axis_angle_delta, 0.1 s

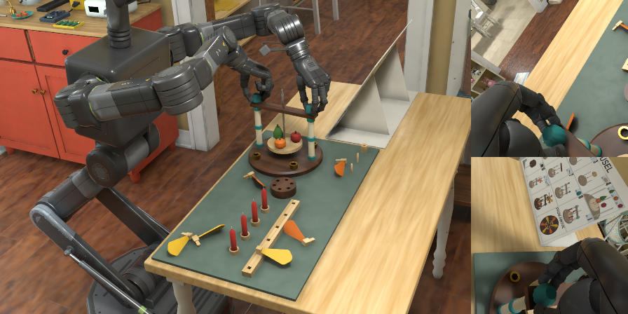R 366 171 197, -1 0 -100, 63 78 -1, 20, tips 14 27 124, 24 62 125, 7 62 125, -10 40 62, -21 39 57. L 539 154 197, 0 0 -100, -87 48 0, 20, tips 16 -29 124, 24 -64 125, 6 -63 125, -10 -40 61, -21 -39 56. Base. Camera 1083 -1247 955, -42 74 -52, 89 45 -8

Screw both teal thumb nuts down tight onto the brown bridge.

right position: 0.0 0.0 0.0; rotation: -0.02 -0.01 -1.00 24.0; gripper: 0.6; thumb: 0.2 1.0 -0.2; index: -0.1 -0.4 -0.1; middle: 0.0 -0.6 -0.2; ring: 0.0 0.0 -0.3; little: 0.1 0.0 -0.2
left position: 0.0 0.0 0.1; rotation: 0.00 0.00 -1.00 24.0; gripper: 0.5; thumb: 0.0 -1.1 -0.3; index: -0.1 0.7 -0.2; middle: 0.0 0.4 -0.2; ring: 0.0 0.0 -0.2; little: 0.1 -0.1 -0.1
base: 0.0 0.0 0.0
